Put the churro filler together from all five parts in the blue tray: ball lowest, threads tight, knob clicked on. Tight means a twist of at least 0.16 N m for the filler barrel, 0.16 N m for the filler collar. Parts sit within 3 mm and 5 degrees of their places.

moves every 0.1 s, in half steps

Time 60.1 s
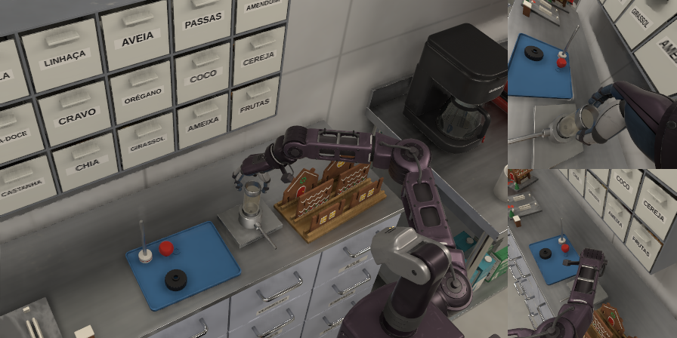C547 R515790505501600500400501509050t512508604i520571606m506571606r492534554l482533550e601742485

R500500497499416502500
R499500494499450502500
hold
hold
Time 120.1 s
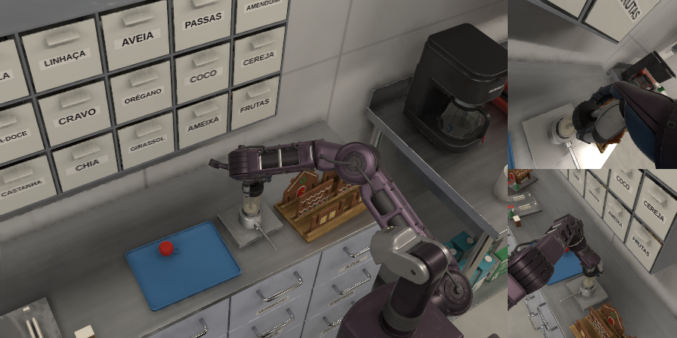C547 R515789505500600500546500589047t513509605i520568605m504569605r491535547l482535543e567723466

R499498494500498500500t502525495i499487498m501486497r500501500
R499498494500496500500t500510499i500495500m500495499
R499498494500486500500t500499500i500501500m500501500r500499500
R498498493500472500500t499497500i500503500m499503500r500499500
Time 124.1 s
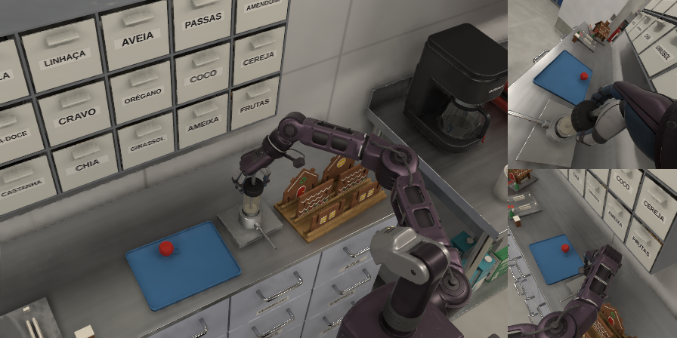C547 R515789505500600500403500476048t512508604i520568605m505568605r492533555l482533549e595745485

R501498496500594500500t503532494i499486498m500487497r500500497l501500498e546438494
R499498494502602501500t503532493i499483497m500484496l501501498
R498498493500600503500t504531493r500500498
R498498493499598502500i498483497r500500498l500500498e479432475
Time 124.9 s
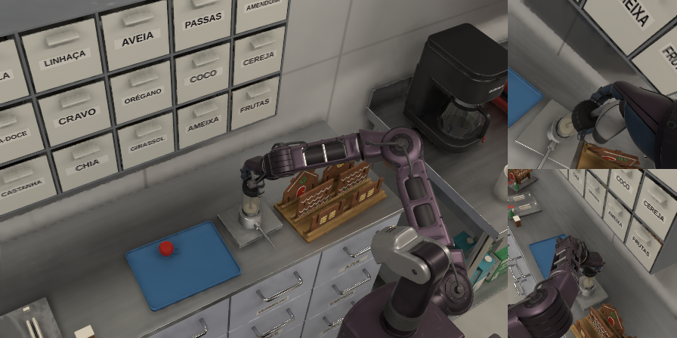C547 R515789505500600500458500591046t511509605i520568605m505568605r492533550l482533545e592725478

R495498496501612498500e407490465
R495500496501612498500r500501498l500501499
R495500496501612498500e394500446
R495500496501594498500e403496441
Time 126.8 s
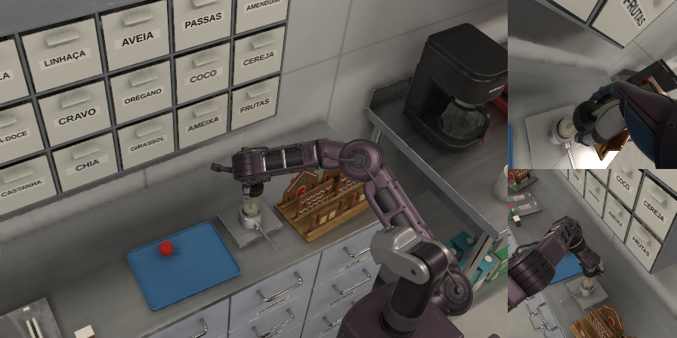C547 R514789505500600500530500595056t513504605i520573605m504573605r492535548l482535543e570722468

R501498496500390500500t499498500i500503500m501505500r500499503l500499503e602500553
R501496496500382500500m501501500r499499505l501498503
R501498498500380500500m500499500l501499504
R500500497500378500500t500501500
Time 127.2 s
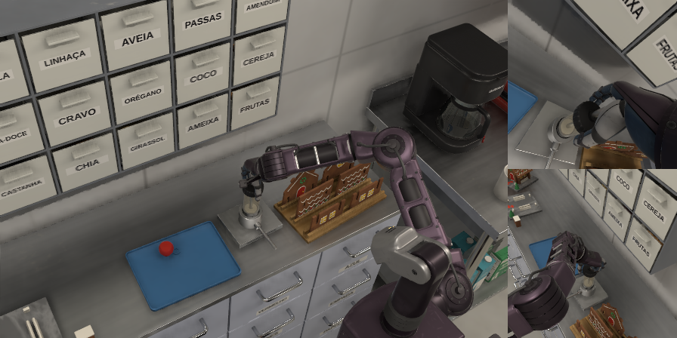C547 R514789505501600500455500589063t512501605i520577605m505577605r492533553l482533547e589723477

R500500497500386500500t500501500m500499500r500500502
R500498497499396502500
R500498500499404502500r500500501l500500501e536554522
R500498500499406502500
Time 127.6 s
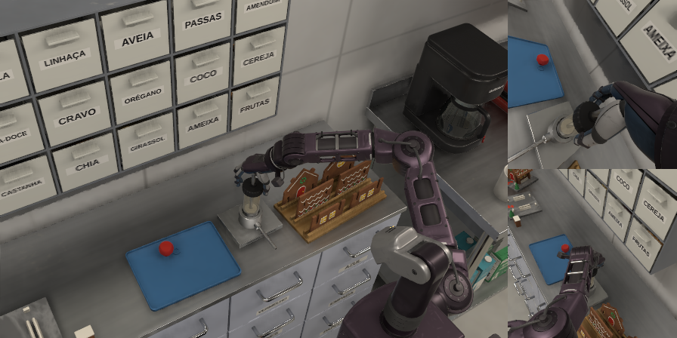C547 R515789504501600500407501537062t513502605i520576605m505576605r492533555l482533549e600732483

R498498499502404501500
R500500497500398500500
R500500497500390500500
R498500496499410502500
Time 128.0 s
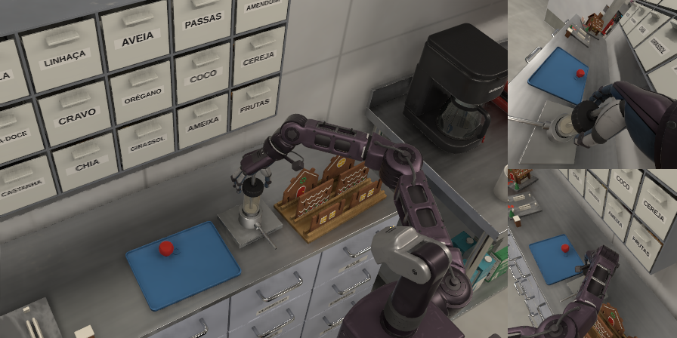C547 R515789505500600500405500470062t513502605i520576605m505576605r491533555l482533550e595746485

R498500496499450502500
hold
hold
hold
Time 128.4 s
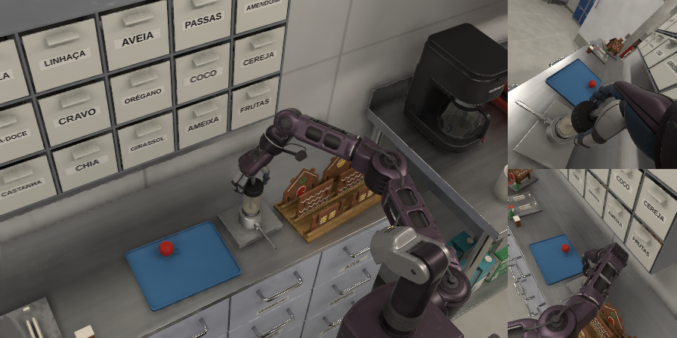C547 R515789505499600499414499449062t513502605i520576605m505576605r491533555l482533550e589749484

R498500496
Ri500499500m500499500
Rt500504500i500496500m500495500
R500498497500502500500e504490498
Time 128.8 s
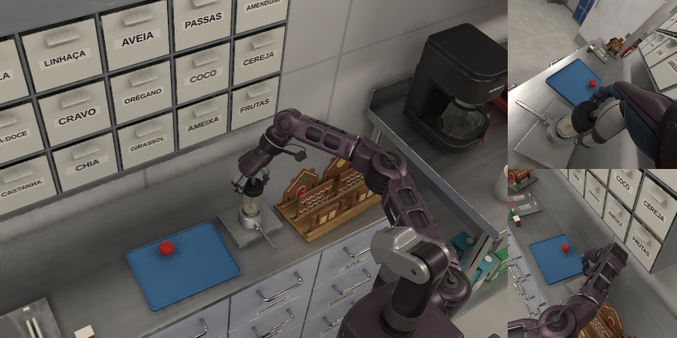C547 R514789504500600499414499450060t513503605i520575605m505575605r491533555l482533550e589748484

R501498498500504500500t500504500i500496500m500495500e506490499
R501498498503506500500t500499500i500495500m500495500e509496502
R500500497501508498500i500495500m500495500e510500500
R498500496500512500500i500495500m500495500
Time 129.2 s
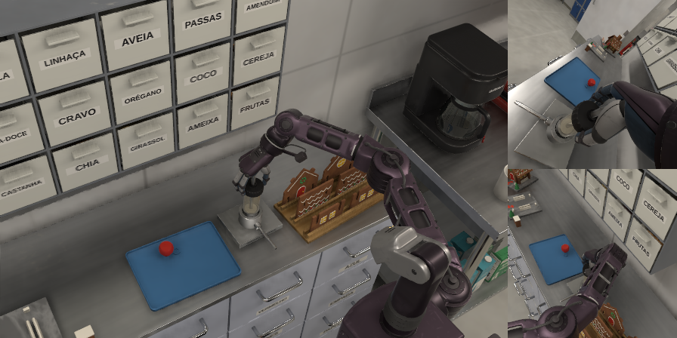C547 R515789504500600500412500453052t512504605i520570605m505569606r491533555l482533550e591747484

R500498497500528500500i500495500m500499500
R501498498500546500500i500495500m500501500
R501498498500566500500t501507500i499497500m500496499
R501498498502578501500t501519499i498492499m500490498r500501498l500500498e543450499
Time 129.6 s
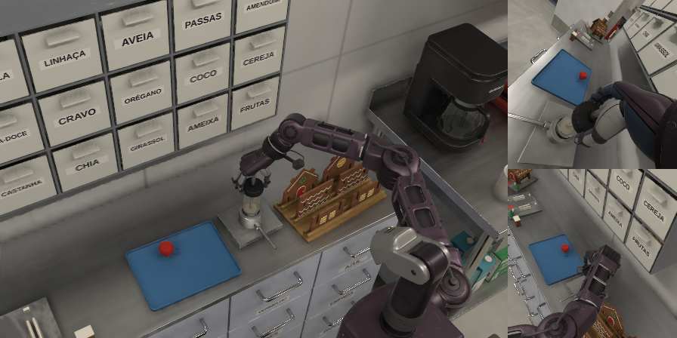C547 R514789504500600500402500479051t513504605i521567606m505569606r491533555l482533550e597744485

R500498497502586501500t502530496i498486498m500484496r500500497l501500498
R500498497502588501500t502529495i498485497
R500498497500582503500t501530494i498482496m499482495r500500498l501501498
R500498497500568503500r500500498l501500498
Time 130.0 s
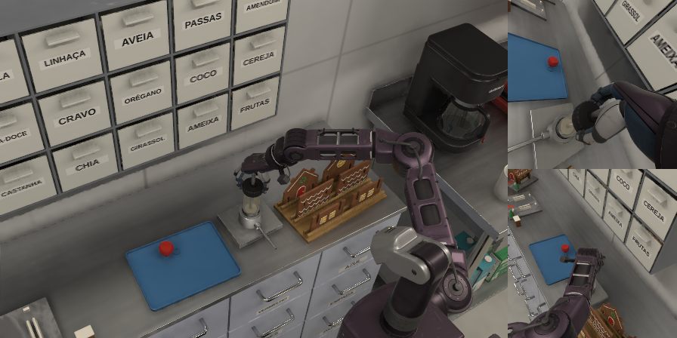C547 R514789504500600500407500536047t512508605i520566605m505567605r491534552l483533548e600731483

R500498497500558500500i498483497r500500498e483468486
R500498497500556500500r500500498l500500498
R500498497500556500500
R501498496500554500500t503530494r500500498l500500498
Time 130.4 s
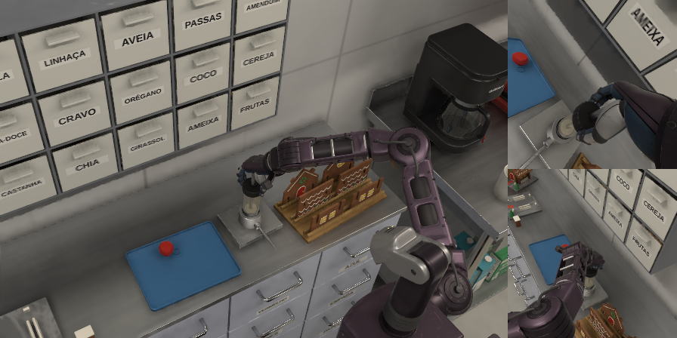C547 R514789505500600500427500569046t512508605i520566605m505567605r492534550l482533545e596726480

R501498496500554500500
R501498496500554500500e468498492
R501498496500554500500r500501499l500501499
R501498496500554500500
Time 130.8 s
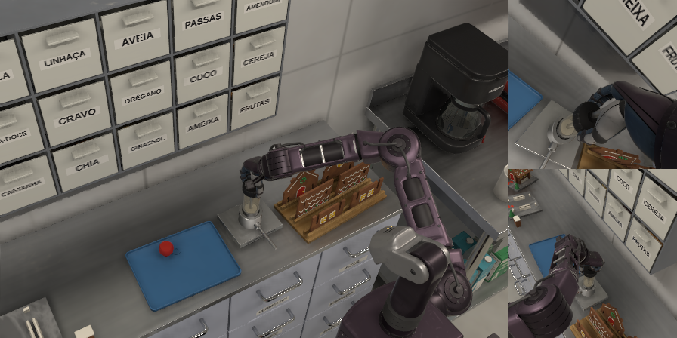C547 R514789505500600500456500590046t510508605i521566606m505567605r492534549l482533544e590725478

R501498496500556500500
R501498496500556500500e451494481
R502498494501548498500t508530494r500501499l500501499
R502498494501534498500
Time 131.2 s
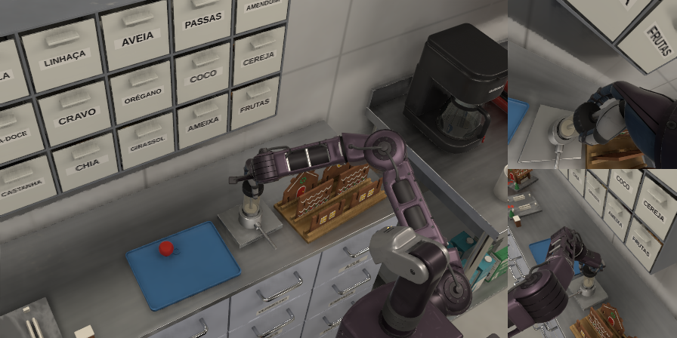C547 R514789505500600500490499599046t507508604i521565606m506568606r492535548l482534543e582724475

R502498494500524500500t511530494
R503498497500498500500
Rt516530494m498480494r500501499
hold
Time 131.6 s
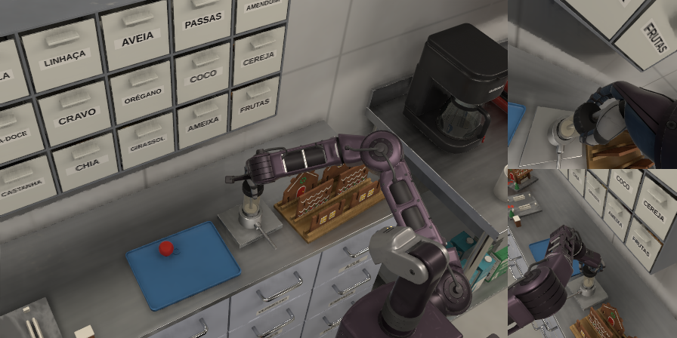C547 R514789505500600501492499600046t507508604i522565606m506568606r492535547l482535543e581724474

R501498496t515530493
hold
Rt513526495i497487497m499484495
Rt506511500i498494499m499493499
Rt499499500i500501500m500501500
Rt499497500i500503500m500503500
Rt499496500i500505500m500505500
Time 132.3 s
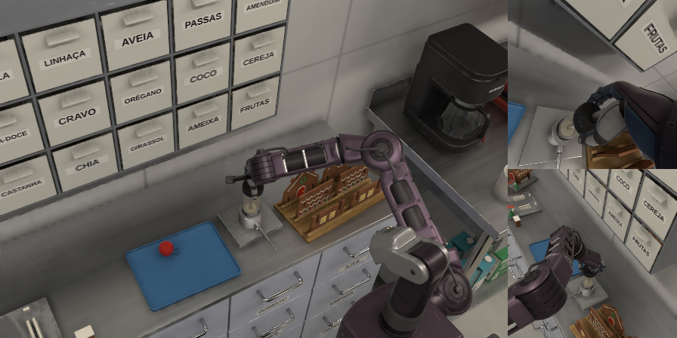C547 R514789505500600501492499600050t507506604i522567606m506570606r492536547l482535543e581724474

Rt502493500i499511500m500508500r500499503l500500502
Rt504497500i498511499l500499503
Rt505499500i498506499m499503499r500498506l501498505
Rt503502500i499500499r500499504l500499503
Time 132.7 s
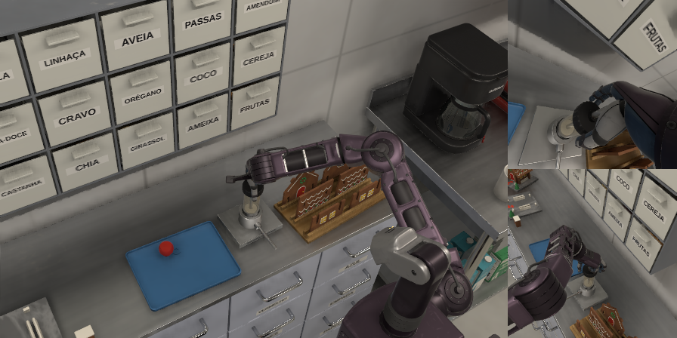C547 R514789505500600501493499600063t510501604i521578605m506577606r492535550l482534545e581724474

R500484497500502503500t502501500i499498500l500500503
R501462496501502508500t501501500m500499500r500500502l500500502
R501432496502504517500
R499412494501506524500r500500502e538460492
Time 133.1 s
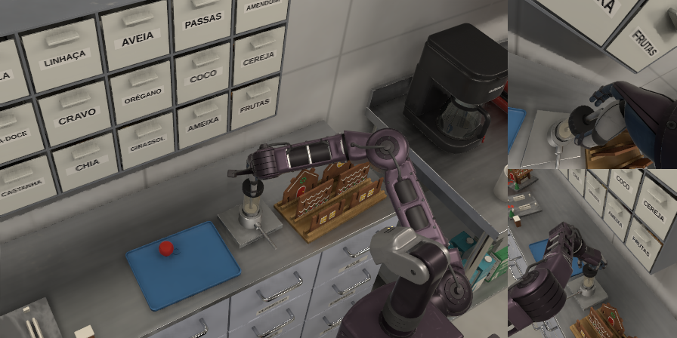C547 R514783505494600501495498600061t512503604i520576605m505576605r492534554l482533549e584721474

R487414487500508531500l500500501
R471432479500508534500
R448476465500508534500r500500501
R432520457500508534500
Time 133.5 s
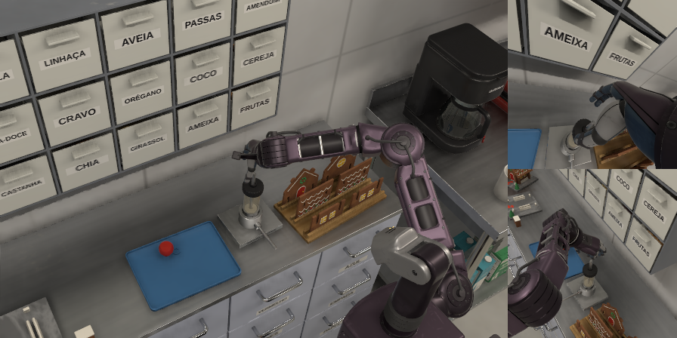C547 R509770501473596503501497600060t512503604i520576605m505575605r492534555l482533550e587716473

R423554452502508533500e450528498
R422568453501506530500e443544500
R425572453500506528500e444562505
R426574454500506528500
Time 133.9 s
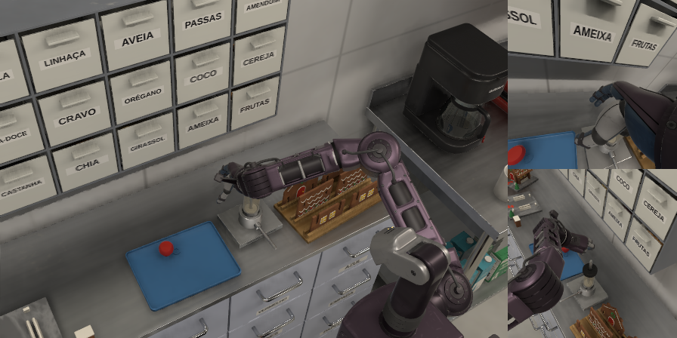C547 R493782493454589505506498600060t512503604i520576605m505575605r492534555l482533550e577725473

R426572454501506530500
R426574452503506528500e438582490
R426572452500506528500e439590486
R426574452500508528500e441604480
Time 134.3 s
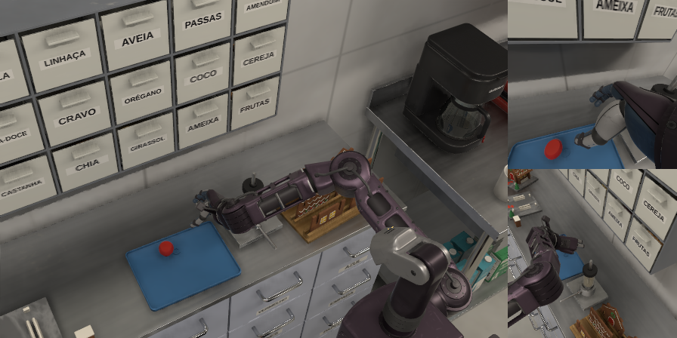C547 R478796484438578507511499599060t512503604i520576605m505575605r492534555l482533550e564740471

R430572456501508530500e446610474
R439570460501506527500
R458558473501504521500e474592476
R477544484501502514500e487578484
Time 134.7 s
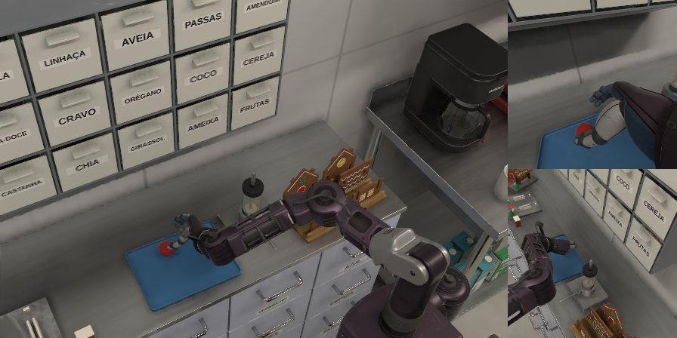C547 R465809477426567510515502599060t512503604i520576605m505575605r492534555l482533550e555760466

R492526494502502507500e502550494
hold
hold
hold
hold
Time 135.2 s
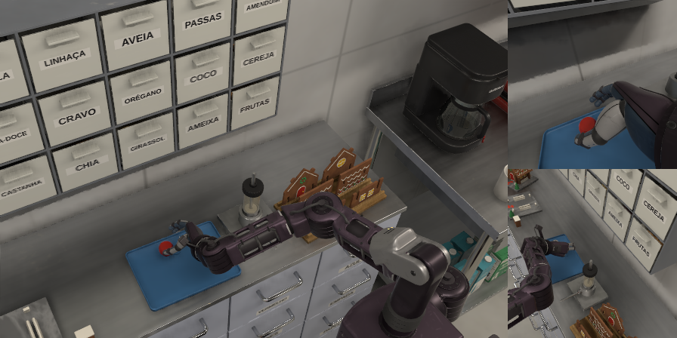C547 R464812476424564511516501599060t512503604i520576605m505575605r492534555l482533550e555766465

hold
hold
R503498500
hold
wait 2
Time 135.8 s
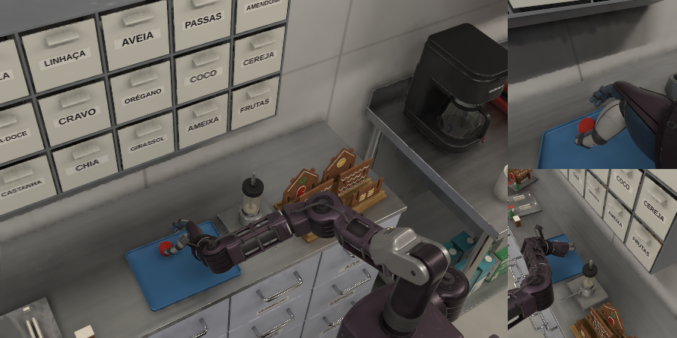C547 R464812477424564511516501599060t512503604i520576605m505575605r492534555l482533550e556766465

R497514497e501520496
R491528498503498500500e499540489
R491536498e499550486
R491534498e501546486
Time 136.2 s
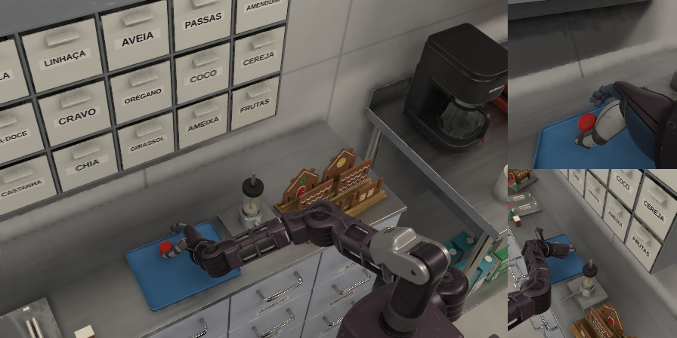C547 R463818477424565511515500599060t512503604i520576605m505575605r492534555l482533550e555772463

R493532499e501540486
R494526498e499530486
R497516497
hold
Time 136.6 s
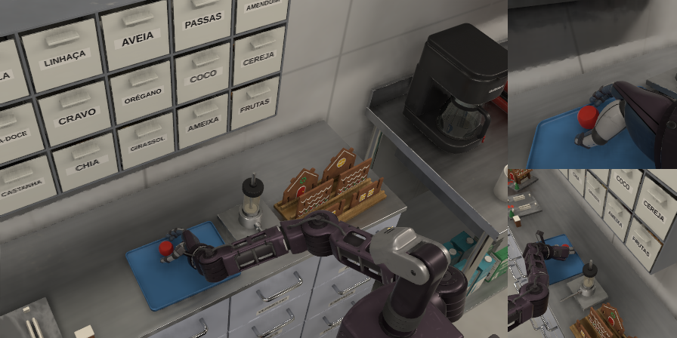C547 R461822477424564511515500599060t512503604i520576605m505575605r492534555l482533550e555778461

R501500498
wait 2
Rt500507500i500494500m500495500
hold
Ri500494500m500495500
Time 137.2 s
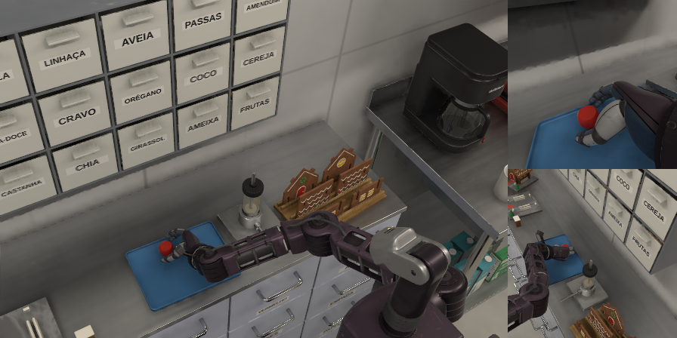C547 R462822477424564511515500599052t512507604i520572605m505572605r492534555l482533550e555778461

Rt500505500i500494500m500495500
Rt500505500i500494500m500495500
Rm500495500
Rt500504500i500495500m500495500
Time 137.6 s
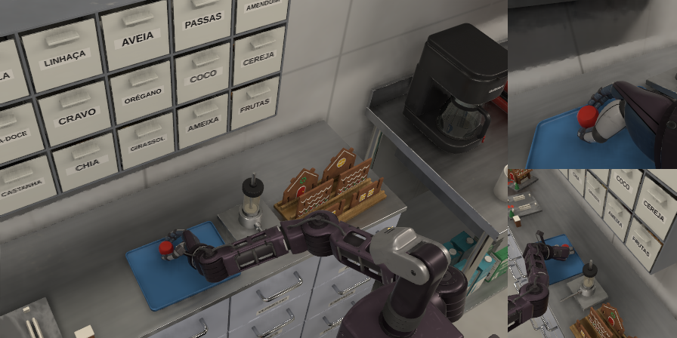C547 R462822477424564511515500599041t512513604i520565605m505566605r492534555l482533550e555778461

Rt500504500i500495500m500495500
Rt500504500m500495500
Ri500499500m500495500
Rt500499500i500501500m500498500
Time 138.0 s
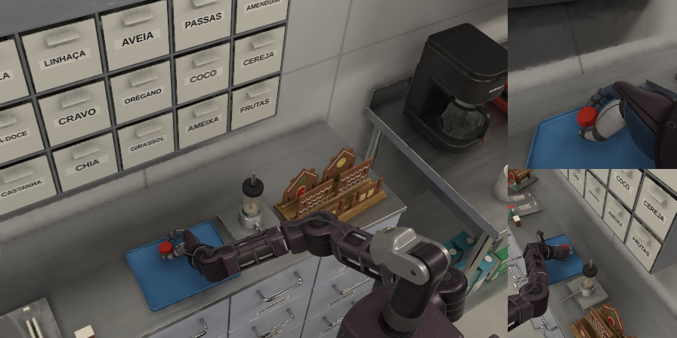C547 R462822477424564511515500599035t512515604i520562605m505562605r492534555l482533550e555778461

Rt501510498i500495499m500496498r500500499
Rt502522495i499490498m500491497r500500497l501500498
Rt502523495i499489498
R500488497t502520495i499491498
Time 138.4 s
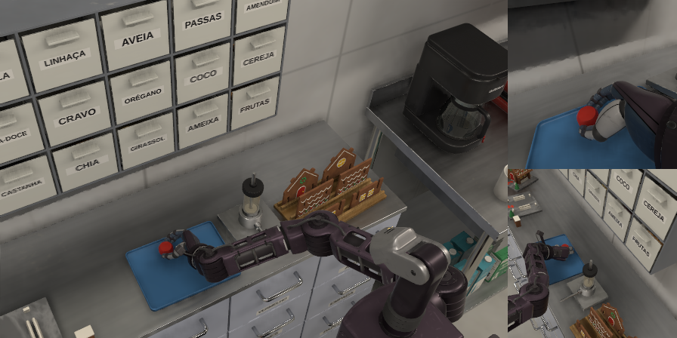C547 R462822477424564511515500599032t513517604i520561605m505561605r492534553l482533548e555778461

R500468497t501520495i499489498m500490497r500500498l500500498e505498507
R501440498r500500498e513496513
R504416501r500500498l500500498
R512398505502498501500
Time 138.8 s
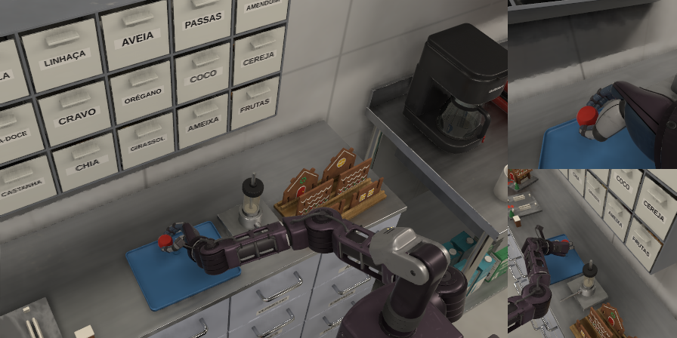C547 R462812477424564511515500599032t512517604i520561605m506561605r492534551l482533546e557777463

R524392509t502521494m499489496r499500498l500501498
R540394517500498500500t503523494i499488497m499488496e536442545
R558404527t503526492i498486496m499487495r500500498l500501498e549440551
R572416536500498500500t503528491i498485496m499486495r500501498e568430556
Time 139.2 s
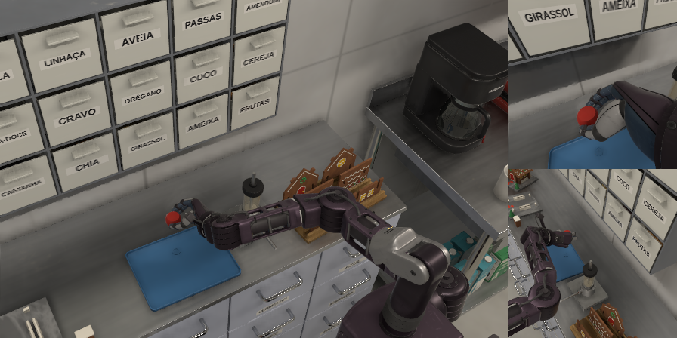C547 R469792480424564510513500599031t512517604i520561605m505561605r491534549l482534544e563766472

R582430539e581414556
R589436543500498500500l500501499
R591440544r500501499e595420539
R591440544e595424529
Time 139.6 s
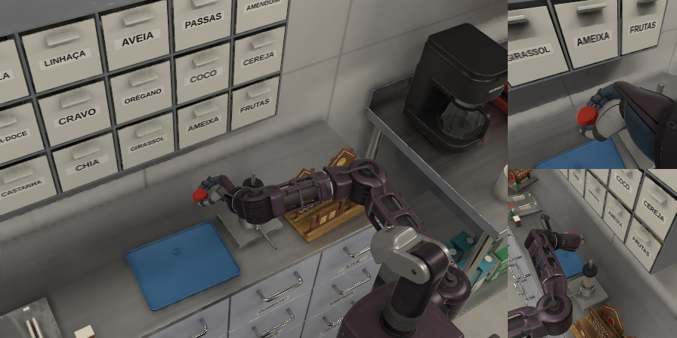C547 R485779489424564509512500599031t512517604i519561605m504560605r492535547l482535543e580751481

R591440544500498500500e599434522
R589442543
R591444544
R589456543498498499500
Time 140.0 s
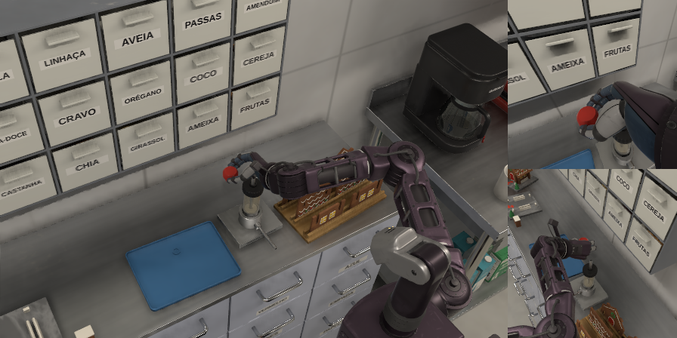C547 R503767498423564509511500599031t512517604i519561605m504560605r492535547l482535543e600742485

R583478540
R562504528e572506500
R531524513
R507526501
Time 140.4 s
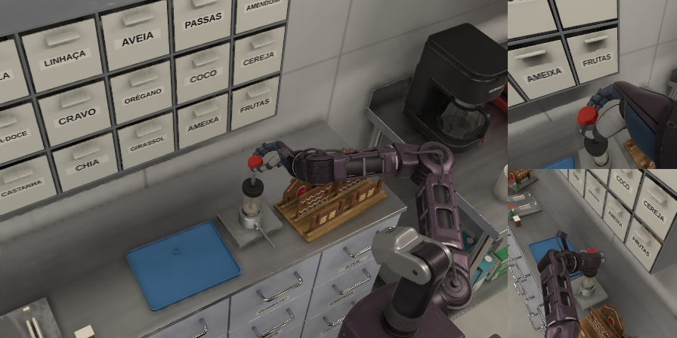C547 R517766504423564508511501599031t512517604i519561605m504560605r492535547l482535543e614743485

R497516497
hold
R500500497
hold
hold
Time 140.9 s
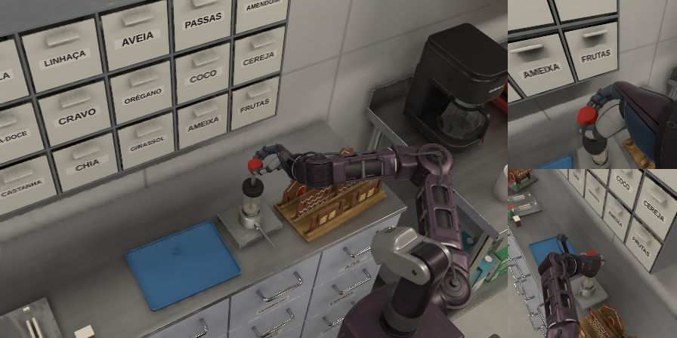C547 R516769504424564508511501599031t512517604i519561605m504560605r492535547l482535543e614744486

R497502497
R497506497
R497510497
R500510497
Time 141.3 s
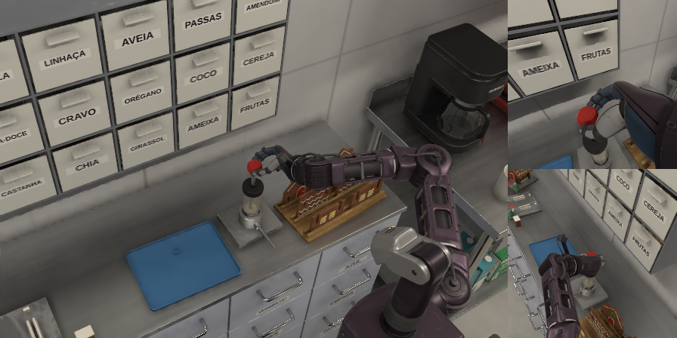C547 R516770505424564508511501599031t512517604i519561605m504560605r492535547l482535543e614745486

R500510497
R500510497
R498510496
R498510496
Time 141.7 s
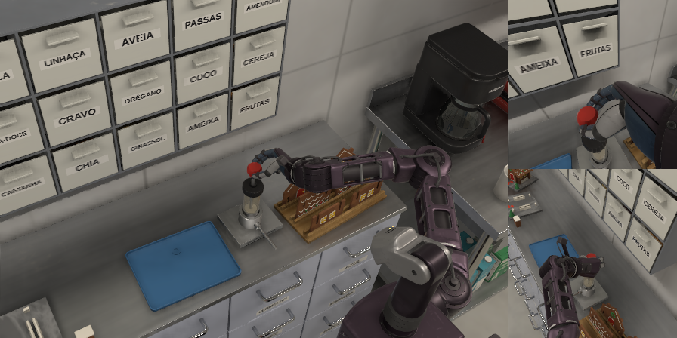C547 R516773504424564508511501599031t512517604i519561605m504560605r492535547l482535543e614746486

R500510497
R500510497
R500508497
R498500499500500500500
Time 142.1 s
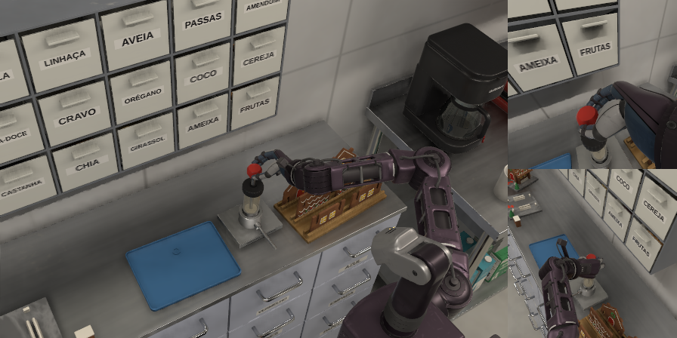C547 R516774504423564508511500599031t513517604i520561605m504560605r492535547l482535543e614747486

R498498499t501529490m501487496r500501500
hold
hold
hold
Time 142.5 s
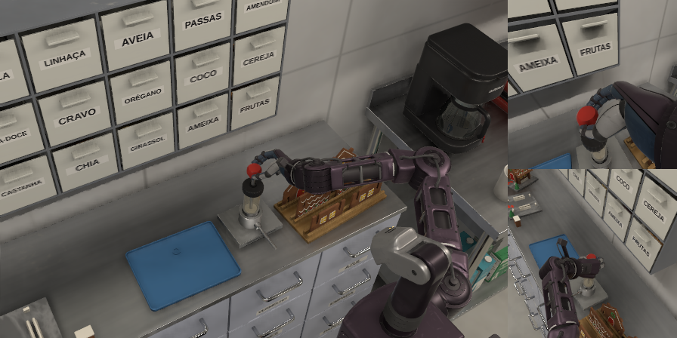C547 R516773505423564508511500599031t512517604i520561605m506561605r492536547l482535543e614747486

hold
Rt502527491m499487496
Rt501513497i499493498m500494498
Rt500499500i500501500m500501500
Rt500498500i500503500m500502500
Rt500496500i500504500m500504500
Rt500489500i500512500m500512500r500499502l500499502
Rt500480499i500518500m500520500r500498503
Rt500485500i500514500m500515500r500498506l501498505
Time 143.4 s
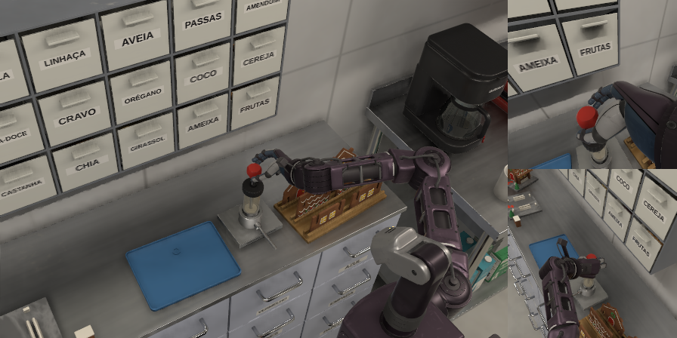C547 R516773505423564508511500599054t512506605i520573605m506572605r492535549l482534544e614747486

Rr500500504l500499502
Rt501499500r500500503
Rr500500502l500500501
R508494496
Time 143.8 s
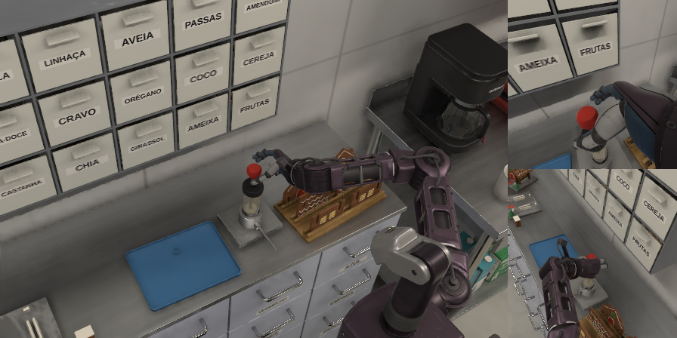C547 R516773505423564508511500599070t513498604i520580605m506581605r492534553l482533547e614747486

R521488494r500500502
R540474492l500500501
R557462490r500500501l500500501
R566452492l500500501
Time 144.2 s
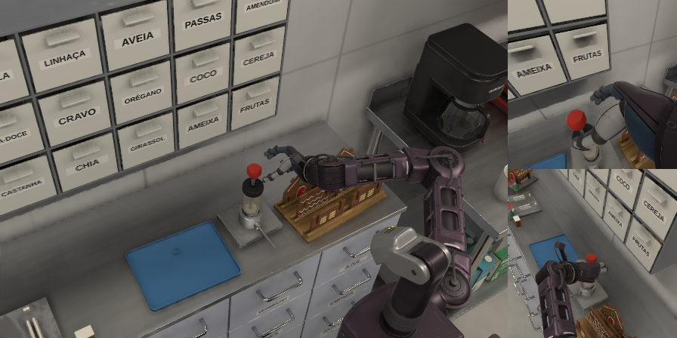C547 R525768504423564508511500599070t513498604i520580605m506581605r492534555l482533548e621745485

R564448491r500499501l501500502
R549454491
R532468493
R517482496
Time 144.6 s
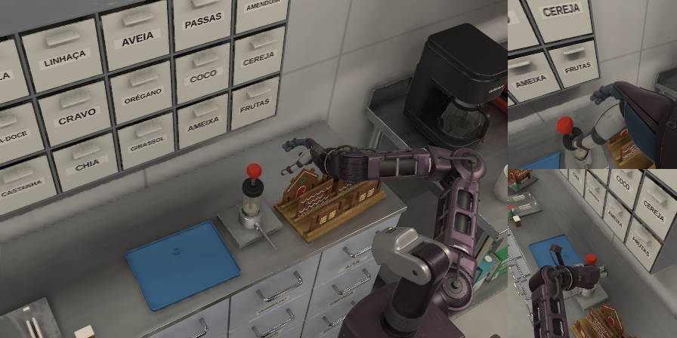C547 R534760503423564508511500599070t513498604i520580605m506581605r492533556l483533550e631743482

R507492498
hold
hold
hold
